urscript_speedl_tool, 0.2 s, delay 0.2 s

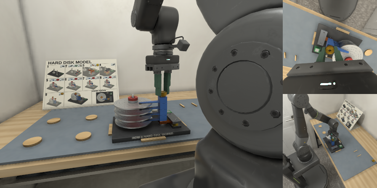R 70 111 476, -1 100 0, -82 -1 -57, 27. Base. Camera 261, -1 24 97, 100 3 0

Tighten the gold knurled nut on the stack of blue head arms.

speedl(in_tool([0.000, 0.000, 0.000, 0.00, 0.00, -0.02]), a=5)
rq_move(169)
set_base([0.000, 0.000, 0.00])
